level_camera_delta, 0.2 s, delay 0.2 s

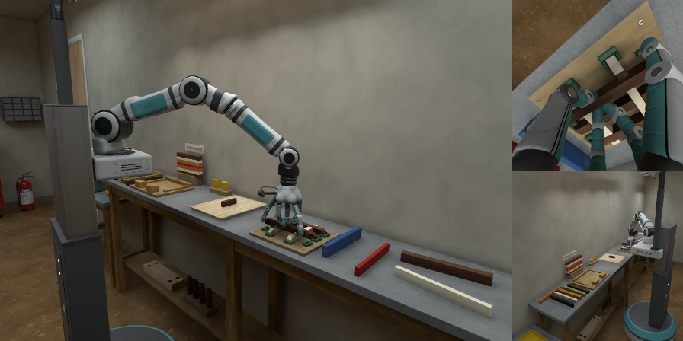R 117 420 1110, -1 100 -1, 70 2 71, 9, tips 0 -13 145, 89 -29 145, 7 10 145, -7 10 145, -89 -29 145. Base. Camera 484, 0 19 98, 100 -1 0

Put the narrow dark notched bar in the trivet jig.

R500518501500500500491t500523484i500499500m498481490r503480488l500500500 B500500500
